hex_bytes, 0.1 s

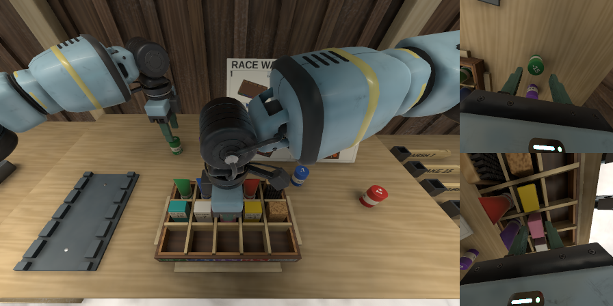R -4 347 163, 0 100 0, 0 0 -100, 36. L -180 331 401, 0 100 0, 0 0 100, 54. Base. Head 0 47. Camera 423, 0 73 68, 100 0 0

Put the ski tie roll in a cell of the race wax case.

81380072480080E7F3AB7800800800800800800819800800800800800
